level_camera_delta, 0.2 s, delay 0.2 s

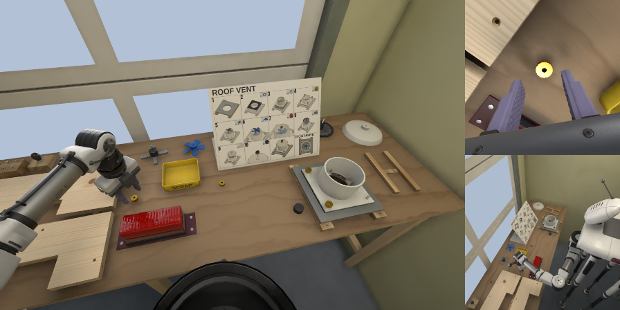R -329 558 352, 0 100 0, 43 0 90, 44. Base. Camera 607, 0 73 68, 100 0 0

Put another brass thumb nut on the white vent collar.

R498529505 B500500500
